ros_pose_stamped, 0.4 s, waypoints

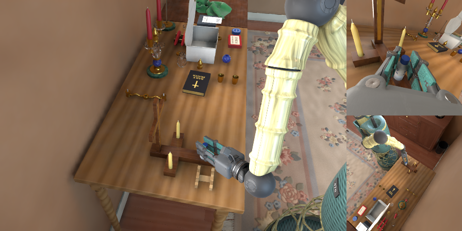R 626 -13 83, 82 -51 -27, -52 -85 0, 26. Camera 539 538 818, 24 -65 -73, -94 -34 -1
pose: {position: {x: 0.6255, y: -0.0125, z: 0.0831}, orientation: {x: 0.767, y: -0.216, z: 0.580, w: 0.166}}
gripper: {position: 0.0261}

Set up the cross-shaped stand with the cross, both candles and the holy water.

pose: {position: {x: 0.6248, y: -0.0107, z: 0.0671}, orientation: {x: 0.770, y: -0.217, z: 0.577, w: 0.165}}
gripper: {position: 0.0214}
